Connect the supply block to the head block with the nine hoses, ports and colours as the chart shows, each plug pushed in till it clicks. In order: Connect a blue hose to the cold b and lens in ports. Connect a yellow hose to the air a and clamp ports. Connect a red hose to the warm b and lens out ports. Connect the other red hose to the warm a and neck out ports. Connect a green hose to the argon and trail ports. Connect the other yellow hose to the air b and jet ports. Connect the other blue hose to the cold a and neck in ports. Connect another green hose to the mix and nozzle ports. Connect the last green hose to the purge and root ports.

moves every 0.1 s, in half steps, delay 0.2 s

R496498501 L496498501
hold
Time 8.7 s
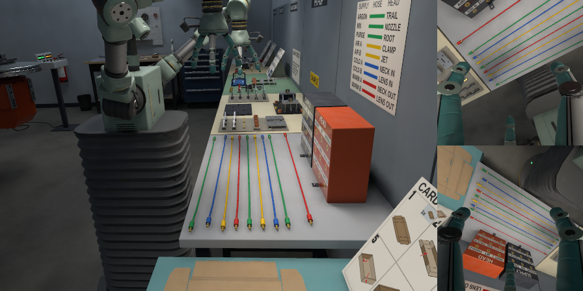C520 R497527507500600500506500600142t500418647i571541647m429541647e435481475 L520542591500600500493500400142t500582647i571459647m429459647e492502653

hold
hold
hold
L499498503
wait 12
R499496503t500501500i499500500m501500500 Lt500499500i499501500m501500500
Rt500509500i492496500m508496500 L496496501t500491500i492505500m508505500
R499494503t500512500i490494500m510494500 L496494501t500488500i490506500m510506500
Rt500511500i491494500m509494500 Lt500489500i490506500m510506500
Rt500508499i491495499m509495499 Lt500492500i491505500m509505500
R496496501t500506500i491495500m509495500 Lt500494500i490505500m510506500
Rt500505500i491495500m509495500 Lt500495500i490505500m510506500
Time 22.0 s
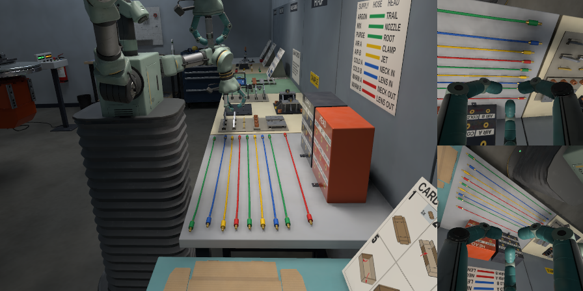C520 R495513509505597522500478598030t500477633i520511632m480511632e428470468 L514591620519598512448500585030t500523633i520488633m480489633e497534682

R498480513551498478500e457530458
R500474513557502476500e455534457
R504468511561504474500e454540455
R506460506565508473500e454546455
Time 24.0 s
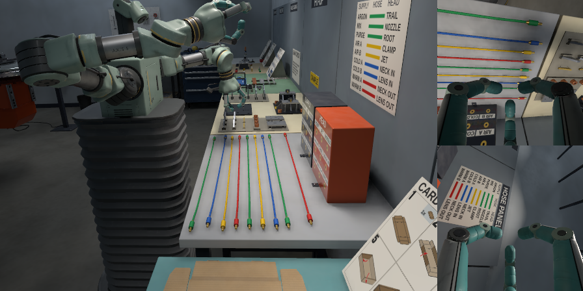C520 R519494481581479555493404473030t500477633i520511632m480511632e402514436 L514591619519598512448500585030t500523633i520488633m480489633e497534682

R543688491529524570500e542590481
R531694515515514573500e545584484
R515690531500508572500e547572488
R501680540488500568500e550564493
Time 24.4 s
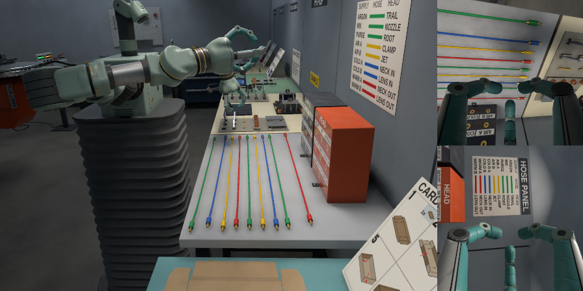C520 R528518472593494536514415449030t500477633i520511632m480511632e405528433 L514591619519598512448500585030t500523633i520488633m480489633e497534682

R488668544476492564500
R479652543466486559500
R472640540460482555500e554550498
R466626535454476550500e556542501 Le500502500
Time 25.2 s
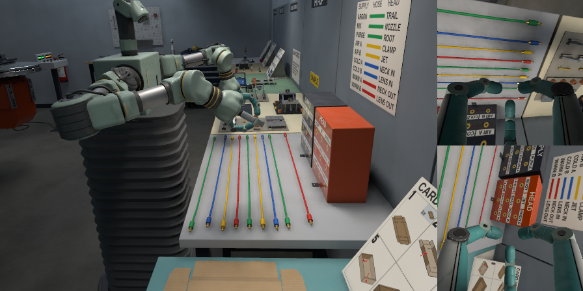C520 R525568482575557533565430472030t500477633i520511632m480511632e418544431 L514591619519598512448500585030t500523633i520488633m480489633e497534682

R453566510449460535500
R451556507450458533500
R454546501451458530500
R457538498453458529500
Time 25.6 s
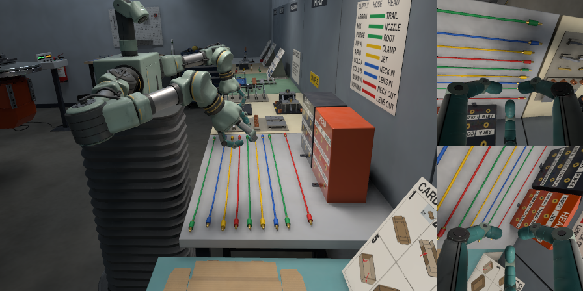C520 R518582484556578527581441502030t500477633i520511632m480511632e426547432 L514591619519598512448500585030t500523633i520488633m480489633e497534682

R460530495454458527500
R465522491457460524500e548500510
R469516490459460521500e546498511
R473510488462462520500e544494512
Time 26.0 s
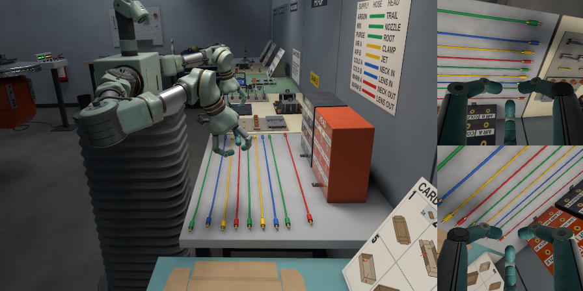C520 R511589484539591517584458533030t500477633i520511632m480511632e433548433 L514591619519598512448500585030t500523633i520488633m480489633e497534682

R476506487464464517500e539492509
R480502486467466516500e535494509
R485498486469468513500
R488496485472472512500
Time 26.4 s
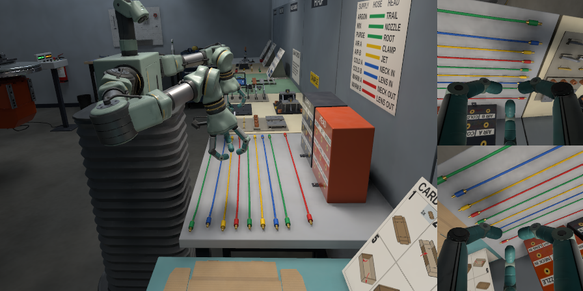C520 R507591481527596505579475556030t500477633i520511632m480511632e438548434 L514591619519598512448500585030t500523633i520488633m480489633e497534682

R492494488476474511500
R492494490480478509500
R493492492481482507500
R494494494485486505500
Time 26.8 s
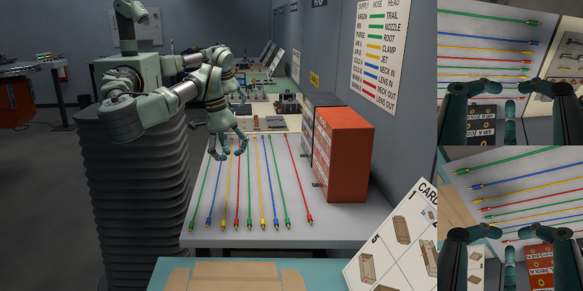C520 R505592479521598494570490571030t500477633i520511632m480511632e442547435 L514591619519598512448500585030t500523633i520488633m480489633e497534682

R496494495489488504500
hold
hold
R498496501498498501500
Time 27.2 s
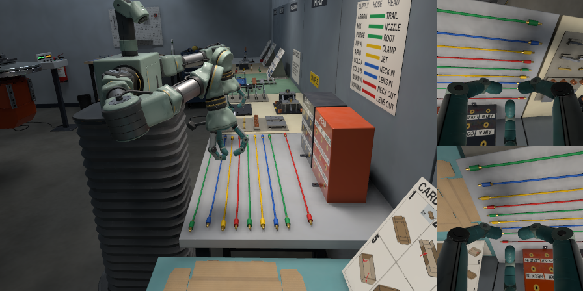C520 R504591477518598487564498577030t500477633i520511632m480511632e444546436 L514591619519598512448500585030t500523633i520488633m480489633e497534682

hold
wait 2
R493504498500506500500 L496504508499494498500
R489512493498512501500 L492512513501488497500
R482524485497524499500 L489524523501478497500
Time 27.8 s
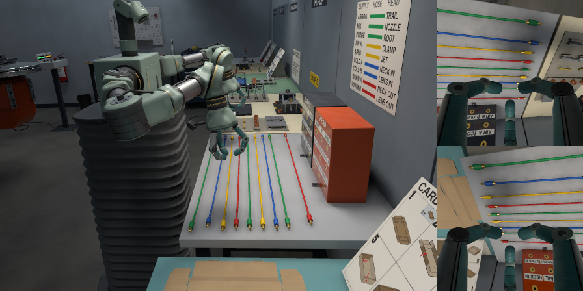C520 R504591477518597486562500578030t500477633i520511632m480511632e445546436 L514591619519598512448500585030t500523633i520488633m480489633e497534682

R477532478497532499500 L485534531504468499500
R473542471495542498500 L482544540504460499500
R469548466495548498500 L480550545505454496500
R466554463495552498500 L478554550505450496500
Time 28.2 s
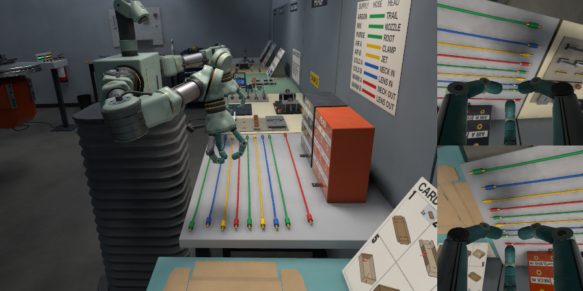C520 R502594475517597484569500573030t500477633i520511632m480511632e443546436 L513594622519597514441500580030t500523633i520488633m480489633e496535684

R466554463495554498500 L478556552505450496500
R466556463495554498500 L476558553505448496500
R465556461495556498500 L478558552505448496500
R465558461495556498500 L478558552503448497500
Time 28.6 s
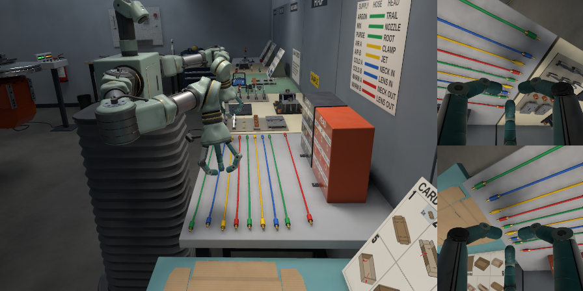C520 R498602469513597478585501553030t500477633i520511632m480511632e439548435 L510602629516597521423499564030t500523633i520488633m480489633e495537686

R466556463495554498500 L478556550503448497500
R468552465495550498500 L481552549503452497500e480534522
R470546468495544498500 L482546545503458497500
R476536475495536498500 L485538535504466499500
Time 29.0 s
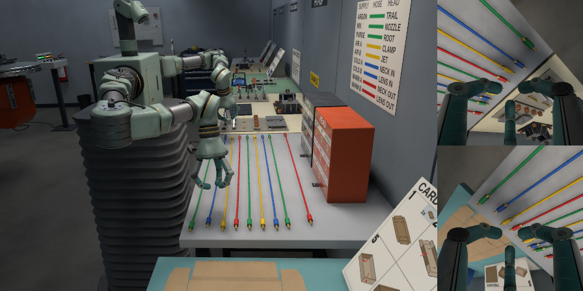C520 R493610463507596473596501527030t500477633i520511632m480511632e436550434 L507610636511596526409499541030t500523633i520488633m480489633e492541690

R481526481497528499500 L488528527503474497500
R488514489
hold
hold
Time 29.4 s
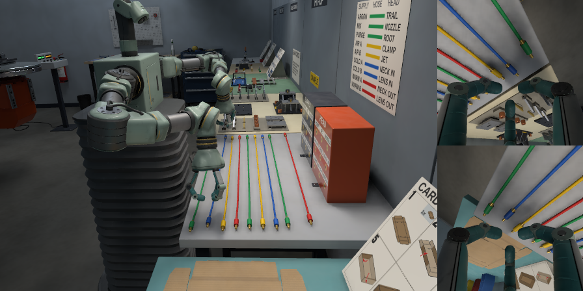C520 R489617459502595469600500506030t500477633i520511632m480511632e434551433 L505617642507595530402500522030t500523633i520488633m480489633e490545692

hold
R498498501
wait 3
R498512507 L497514497
R498530513498502501500 L495532491499500503500
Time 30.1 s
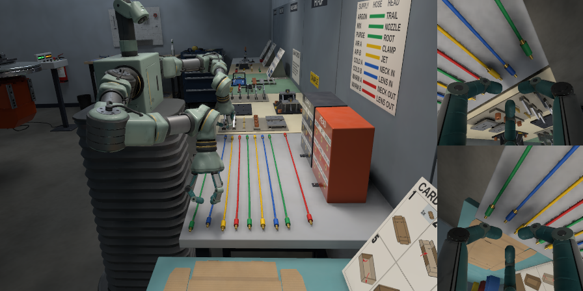C520 R488618458500595469600500502030t500477633i520511632m480511632e433551433 L504618643506595531402501518030t500523633i520488633m480489633e489545693

R500556519 L493556487
R500574519 L493574487
R501574515 L495574491
R499564509499500498500t500504499i497498500m503498500 L496564495t500495500i496502500m504502500
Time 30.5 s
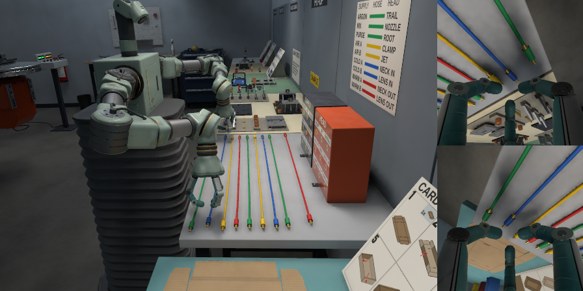C520 R488623459500595469600501502030t500477633i520511632m480511632e435553434 L504623642505595530402500518030t500523633i520488633m480489633e490548692

R498546505t500512499i490495500m510495500 L497546497t500488500i490506500m510506500
R497532503t500505500i496498501m504498501 L496532499t500495500i496503500m504502500
R497520503t500503500i496498500m504498500 L496522501t500496500i495503500m505503500
R499514503t500496500i496497500 L498516501t500501500i495503500m501501500
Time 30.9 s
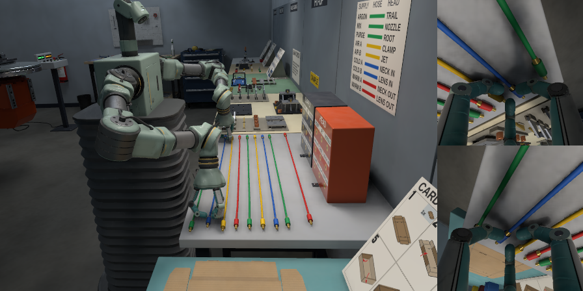C520 R489633461500595469600500501018t500484632i515509633m485509633e437558435 L504633641505595530402499518018t500516633i515491633m485491633e491555690

Rm500499500 Lt500501500i497502501m500501500
R497510499 Li497503500
Ri498498501 Li497503501
Ri498498501
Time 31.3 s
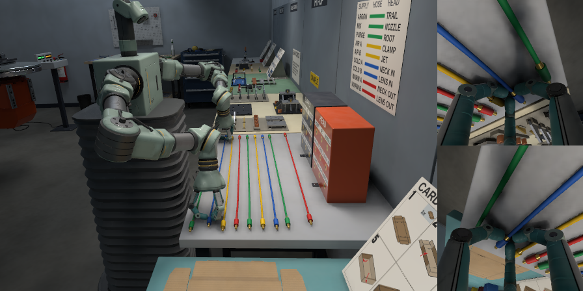C520 R489634461501595469600499502015t500481632i510506631m486508633e437559435 L504634640506595529402500519013t500517633i509494632m486492633e491557689

Ri498498502 Li498502502
Ri498498502 Li498502502
Ri498498502 Li498502501
Ri498498501 Li498503501
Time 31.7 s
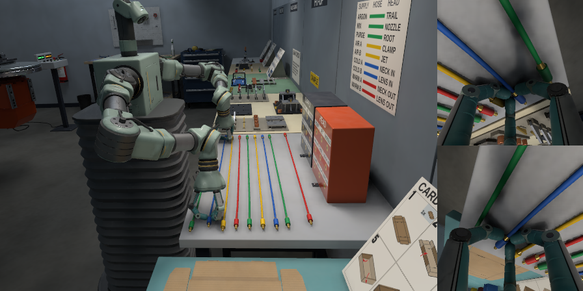C520 R489634461502595470600499502013t500480632i506505631m486508633e437559435 L504634640506596529402501519011t500517633i505496632m486492633e491558689

Rt500502500i502499501m501500500 Li497503501
Rt500508496i494495494m510495494
Rt500515491i487491486m518490486 Lt500496498i498503497m505503497
Rt500518487i482488480m522487480 Lt500488493i490508489m514508490
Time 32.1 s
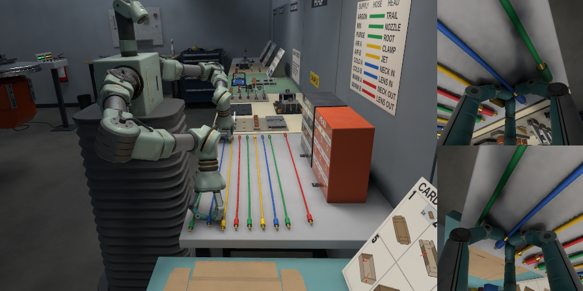C520 R489634461501595470600499502011t500481633i504504631m486508633e437559435 L504635640506596529402500519009t500518633i503497632m486492633e491558689

Ri483488482m519488482 Lt500482488i483512480m520512482
R495502498t500517489m517488484 L496504506t500482488i481513479m520512482
R496496499494500502500i482488482 L496496506507498502500
R494484502489500504500m518487484 L495486504511498500500
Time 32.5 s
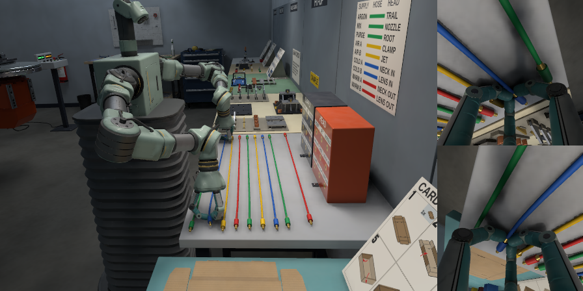C520 R489635461501595469600499501004t500484631i503503629m492507630e437559435 L504635640506595529402500519003t500515631i502497630m491494630e491558689

R496470506482500504500m518487483 L496470499519500500500t500483488
R498456507478500504500t500517488i481487481 L496458495523500498500m519512482e541466454
R498452507479500501500t500518488m518487482 L498452494521500499500
R498460507482500502500t500515491i484489486m515489487 L498460494518500498500t500486490i484512484m515510486
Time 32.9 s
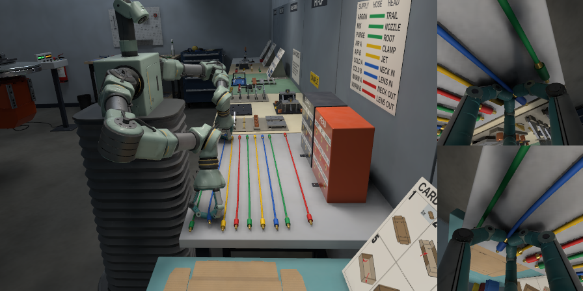C520 R489633462500594465600501501004t500485632i503503630m492507631e439559436 L504633640505594534402499518003t500514632i502497631m491494631e493556687

R498472505t500513492i486490488m513490489 L499472496t500487492i485511486m513509488
Rt500514491i486490487
Rm514489488 L498492501
hold
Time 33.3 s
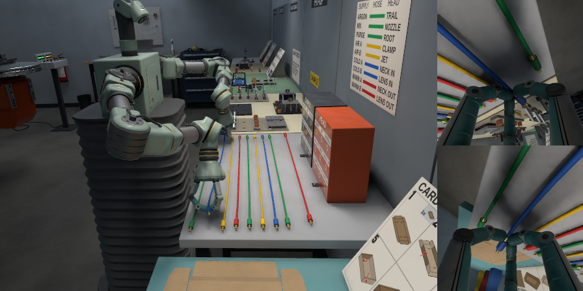C520 R489627462499590457600502501004t500484633i502503631m492507631e443558437 L504627640506590542402498518003t500514632i502497631m491494631e498551681

Ri485490486
hold
R501494502 L498496501
R510484505499496498500 L503486497500502500500
R522472509499492498500m514489487 L512472492500504500500
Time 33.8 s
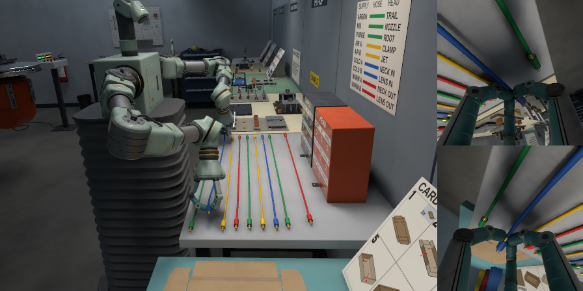C520 R489627462499590456600502501004t500484633i503503631m492507632e444558437 L504627640507590543402498518003t500514632i502497631m491494631e498550680

R541454513499484496500 L526454482501512497500
R559440517499474496500 L541442473501520497500
R574436518499464496500 L558438465501532497500
R584440517499456496500 L571442460503540497500
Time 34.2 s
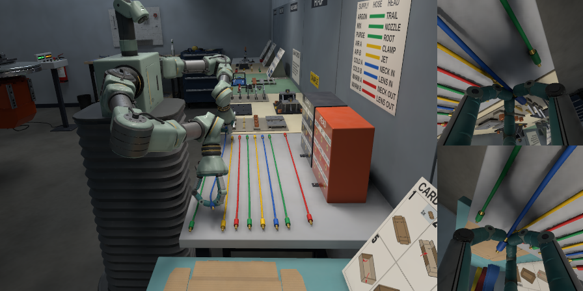C520 R492623463502590456600501506004t500484633i503503632m492507632e445557438 L506623638508590543402499521003t500514632i502497631m491494631e499548679

R588448515497450497500 L576450458503548497500e517490475
R588454514497448497500 L580456457503552497500e514502478
R586460516497446497500e522508509 L581462452501554497500e512516479
R585464519497446497500 L582466450501554497500e510522480
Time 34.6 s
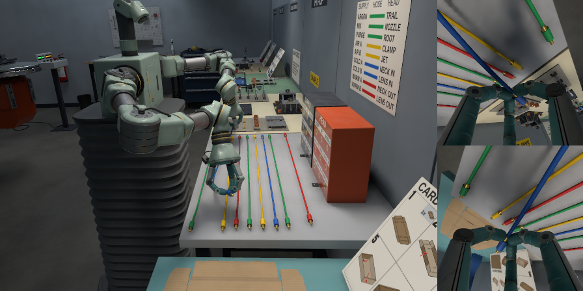C520 R505615465513589457596500527004t500484633i503503632m492507632e450555439 L517615632518589542408500540003t500514632i502497631m491494631e502542675

R586468521499446496500e520510510 L580470444501554496500e510530480
R586472522499446496500 L581474442499554496500
R587474524501446496500 L580478438499554496500m514509488
R588478526501446496500 L581480435497554497500
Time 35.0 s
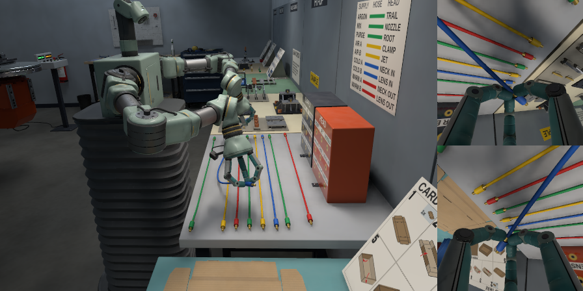C520 R519610468525589461585499553004t500484633i502503632m492507632e454557441 L529610624530589535423500564003t500514632i502497631m491494631e504544672

R587480529502446495500 L580484431496554495500t500486491i484511485m515510487
R585484531502446495500t500515490i484489485m515489486 L577486430494554496500i485511485m514510487
R584488534505446496500 L575492429495554498500t500485490i483512483m516511485
R578498536506448498500 L569498425496554499500t500483488i481513480m518512483
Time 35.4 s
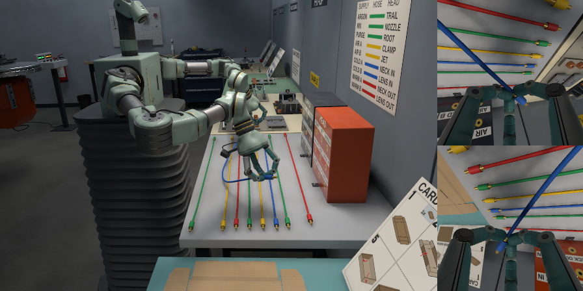C520 R532607472536589470568497574004t500484633i502503631m492507632e457558443 L542608614539589525443502582003t500514632i502497632m491494632e505550669

R573508540506450500500t500517488i482488482m517488483 L563510420496554501500t500482486i480514477m520513480
R568522544507454502500t500516490i484489485m515489486 L557522416495554504500
R564534548508456506500t500515491i485490486m514489487 L550536412496554508500t500482487
R557544552509460507500 L544546408497554510500
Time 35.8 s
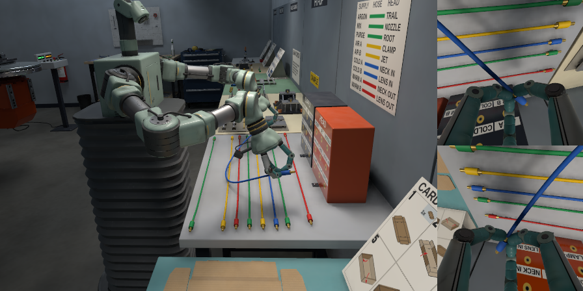C520 R545607477542589484546494589004t500485633i502503632m492507632e462561446 L553608602544589511468504595003t500514632i502497632m491494632e506557663

R553552553508462510500t500515490 L539554406498554511500
R551556554508464510500 L537558406498552511500
R552562550508468510500 L536562415497546510500
R551566541507474508500 L539566429497538510500
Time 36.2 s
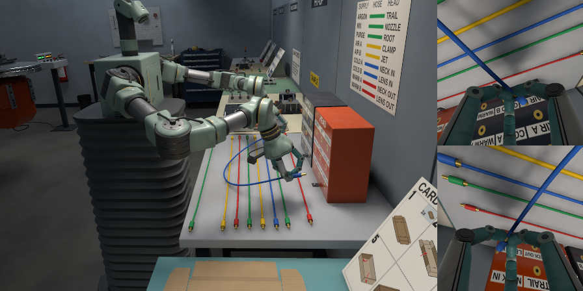C520 R554614485540591496527492596004t500485633i502503632m492507632e468565452 L560615588540592499494504600003t500514632i502497632m491494632e508565654

R543562531504482505500 L533562450
R535550520t500516488i483488482m516488484 L530550470499514503500
R520530510t500518487i481487480m518487482 L517532488
R508514506t500515490i485489485m515489486 L508516497t500483488i481513480m518512483
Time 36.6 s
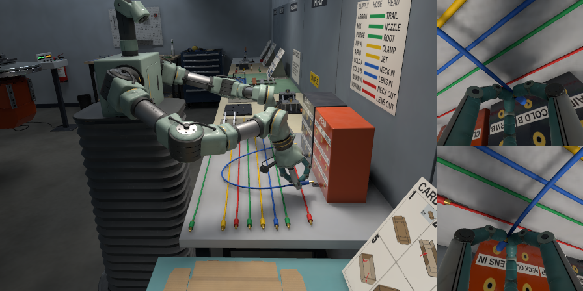C520 R561625491536593505514489598004t500485633i502503632m492507632e475570459 L566625577534594491513505599003t500514632i502497632m491494632e508571643

Lt500487491i485511485m514510487
L498500501
hold
hold
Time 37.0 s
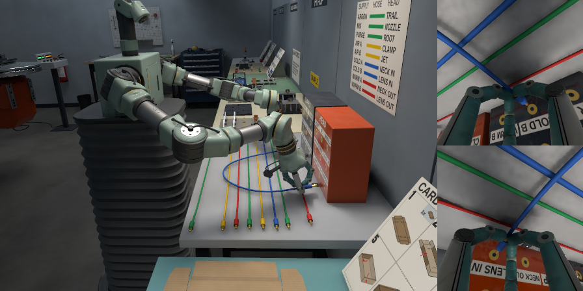C520 R563628492536593505513490599004t500485633i502503632m492507632e476572462 L568628576534594490515505599003t500514633i502497632m491494632e508573640

R507498502 L508492504
R515496501 L518488504
R523496500 L527486503
R528498501 L528492501
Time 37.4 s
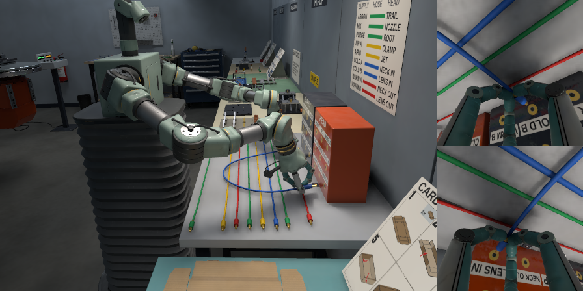C520 R564628492536593505513490599004t500485633i502503632m492507632e477573462 L568628576534594490515505599003t500514633i502497632m491494632e508573640

R526500501 L525496500
R522500503 L522500496
R518500502 L518500496
R513498502 L514500497
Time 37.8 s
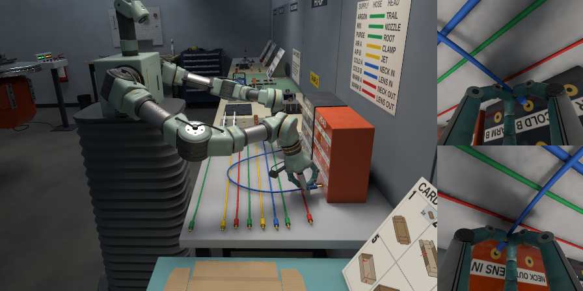C520 R568628492536593505513489599004t500485633i502503632m492507632e479572465 L573627575534594490515505599003t500514633i502497632m491494632e508572637

R509494501501500496500 L511496500499500496500
R507488502500500489500 L507492502499502492500
R504484499499500485500 L506490504498502488500
R506480498498500482500t500516489i483488483m516488484 L506488504499502485500t500486490i484512484m515510486
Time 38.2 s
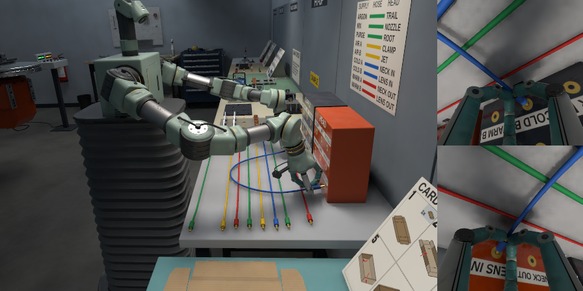C520 R570628492536593505513489599004t500485633i502503632m492507632e481572468 L575628575534593490515505599003t500514633i502497632m491494632e509571635

R508482497499500479500t500518487i481487480m518487482 L508490506498502484500t500484489i482513482m517511484
R510486499498500477500t500519485i479486477m520486479 L510492505498500482500t500482487i480514479m519512481
R513488500500502475500 L514494504498500482500t500482486i479514477m520513480
R515490501498502475500 L516494503498500482500t500481486
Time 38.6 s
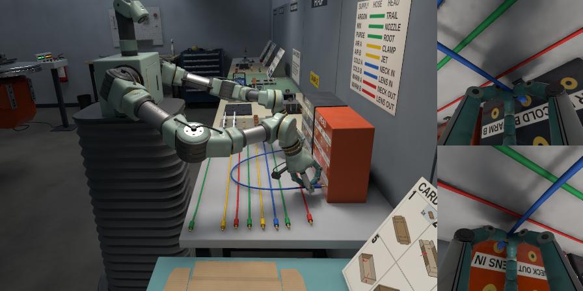C520 R571627491544590505512489599004t500485633i502503632m493507632e479573465 L576627575540591489516505599003t500514633i501497632m491494632e508572637

R523488500500502481500 L524492502499500485500
R532490499 L535494503
R532490499 L537494502
hold
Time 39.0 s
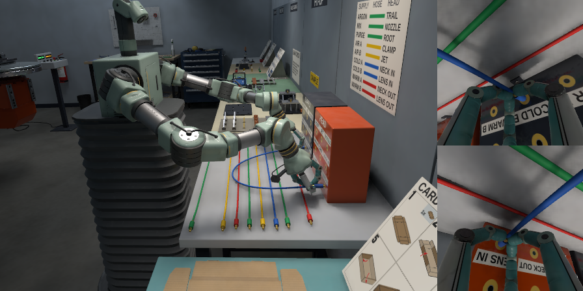C520 R572626491553585504512488599004t500485633i503503632m493507632e476576463 L577627575547587488516504599003t500514633i501497632m491494632e507574639

R519492500 L528492501
R515490499 L517494500
R506490500 L509494501
R498490501 L501494502
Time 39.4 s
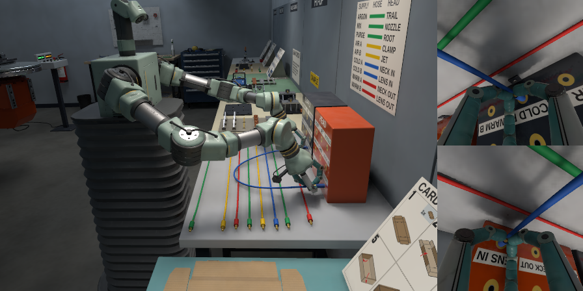C520 R573626491554584504512488599004t500485633i503503632m493507632e477576465 L578627575548587488516504599003t500514633i501497632m492494632e507574637

R494490502 L496494501
R492490503 L494494502
Rt500520485 L494494502
hold
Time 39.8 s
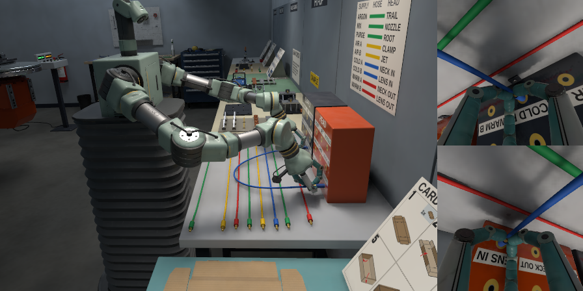C520 R573626491554584504512488599004t500485633i503503632m493507632e476576464 L578627575548587488516504599003t500514633i501497632m492494632e508574638

Rm520485479
R494492502
R494492502499500498500
hold
